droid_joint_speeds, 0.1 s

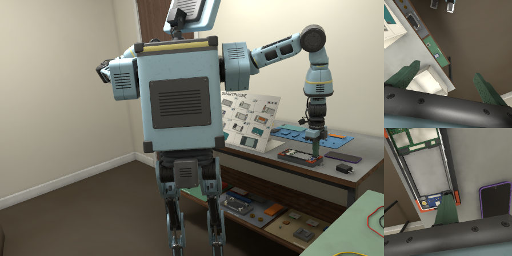R joints 50 122 -123 116 -96 9 -55, -48 -588 42, 1 0 -100, 69 -72 1, 0. L joints 101 37 -66 111 -81 112 -104, 400 163 364, 0 0 -100, 0 100 0, 110. Torso joints 501. Base. Camera -1405 -126 613, 96 7 -29, 4 -100 -9

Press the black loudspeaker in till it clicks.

[0.07, -0.05, -0.07, -0.04, -0.13, -0.01, 0.13, 1.00, 0.00, 0.00, 0.00, 0.00, 0.00, 0.00, 0.00, 0.00, 0.000, 0.000, 0.000, 0.00]
